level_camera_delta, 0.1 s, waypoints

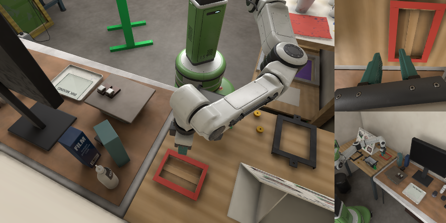R 39 586 276, -2 100 -2, -21 -2 -98, 36. Base. Camera 692, -2 81 58, 100 3 0

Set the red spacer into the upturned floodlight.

R531526479502524498500 B500500500
